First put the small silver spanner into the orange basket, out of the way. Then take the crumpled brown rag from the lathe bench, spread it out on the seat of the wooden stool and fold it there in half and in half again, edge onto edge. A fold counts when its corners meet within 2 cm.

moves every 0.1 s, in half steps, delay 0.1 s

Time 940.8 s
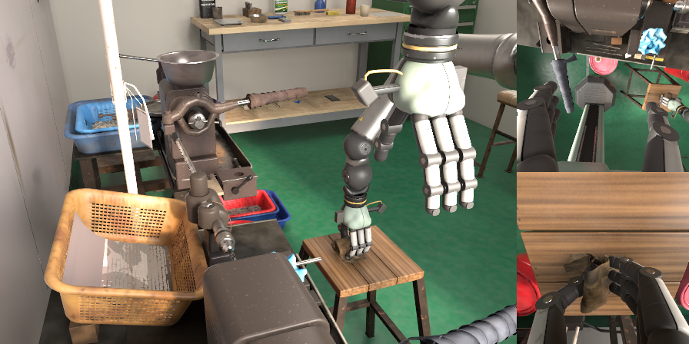C525 R563689530501600500538499408021t500476645i523513647m500514646r477515646e602553543 L548562390500600500470500595126t500576645i523426647m500426647r477426647e620475350

Rt500504500i500495500m500496500r500496500
R502502499t500504500i500495500m500496500r500496500
Rt500504500i500495500m500496500r500496500
Rt500504500i500495500m500496500r500496500
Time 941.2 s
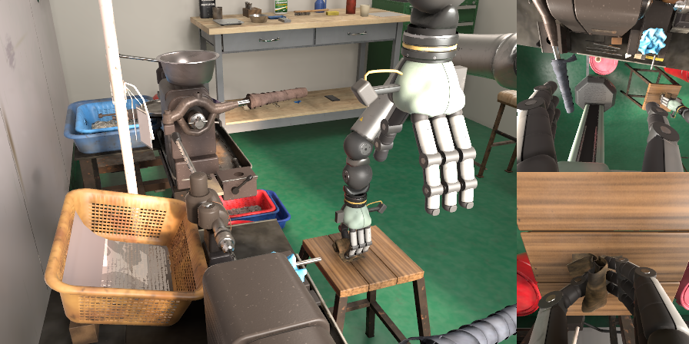C525 R563689530501600500538499408013t500479645i523508646m500510646r477511646e601553543 L548562390500600500470500595126t500576645i523426647m500426647r477426647e620475350

R501500497t500504500i500495500m500496500r500496500
Rt500504500i500495500m500496500r500496500
R502502499t500504500i500495500m500496500r500496500
Rt500504500m500496500r500496500
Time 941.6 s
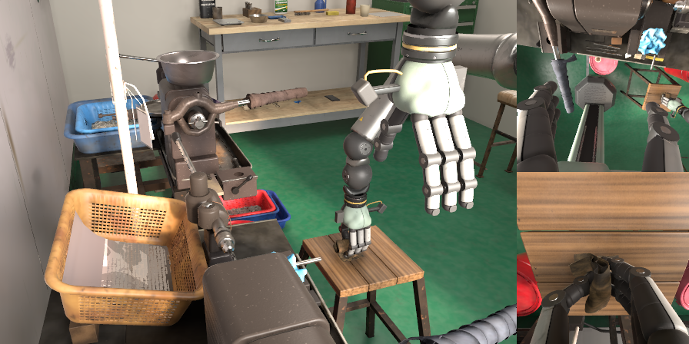C525 R563689530501600500538499408005t500483645i523503647m500506646r477507646e601553543 L548562390500600500470500595126t500576645i523426647m500426647r477426647e620475350

Rt500504500m500496500r500496500
Rt500504500m500495500r500495500
Rt500501500m500499500r500499500
R501502497t500505498i500497499m500497498r500498499
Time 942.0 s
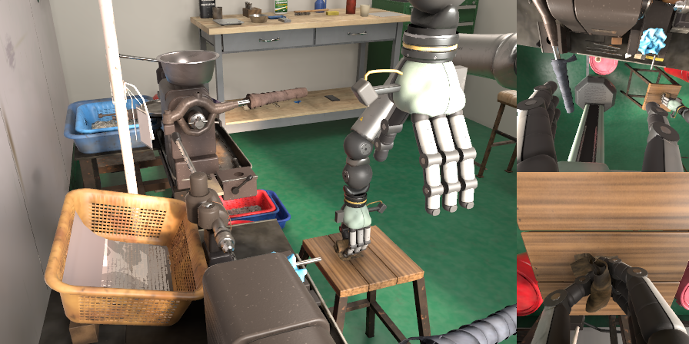C525 R563689530501600500538499408002t500484645i523501647m500504647r477503647e602553543 L549562390500600500470500595126t500576645i523426647m500426647r477426647e620475350

Rt500508497i500496498m500495498r500497498
R502500499
Rr500498499
R502502496
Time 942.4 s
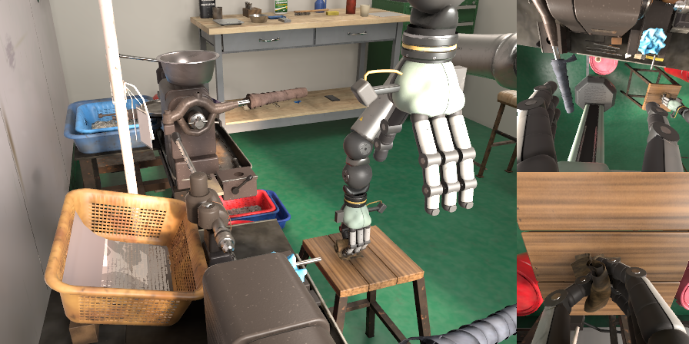C525 R563689530501600500538499408001t500485645i523498645m500504647r477501645e602553543 L548562390500600500470500595126t500576645i523426647m500426647r477426647e620475350

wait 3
R502498499
R501496502504500502500
R498492504508500505500
R496484509516500506500
R495476515523502509500
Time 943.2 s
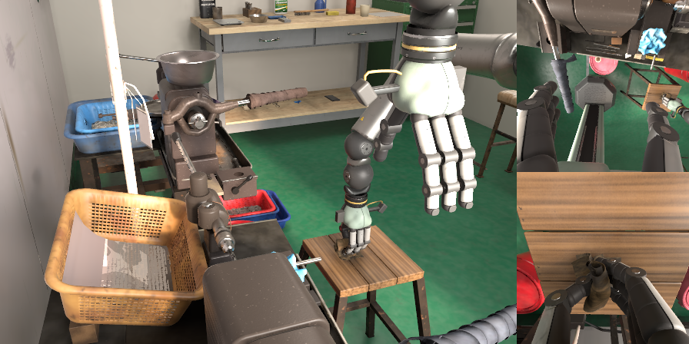C525 R562689531499600502538502408001t500486645i523498645m500505647r477501645e602553544 L548562390500600500470500595126t500576645i523426647m500426647r477426647e620475350

R495470518529502512500
R494468520532500513500
R492468521532500513500
R492470521533500515500
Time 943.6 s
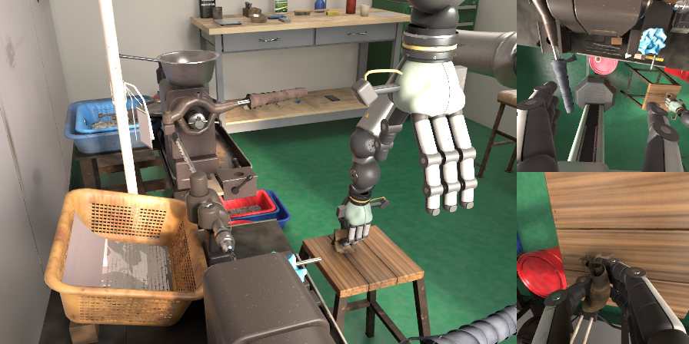C525 R561683535491597522537524410001t500486645i523498645m500505648r477501645e604551544 L548562390500600500470500595126t500576645i523426647m500426647r477426647e620475350

R494482516532500513500
R496496509528500511500
R502516499520500509500
R507532488513500506500
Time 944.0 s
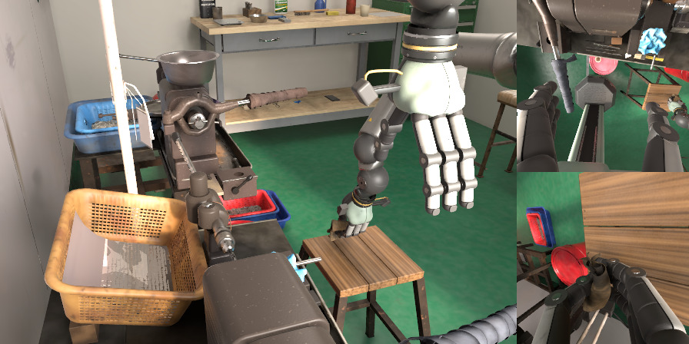C525 R559679539482588544533547419001t500486644i523497645m500505648r477501645e601553543 L548562390500600500470500595126t500576645i523426647m500426647r477426647e620475350

R509530480503500501500
R511520476493500497500
R512512478484500494500
R511506484475500490500
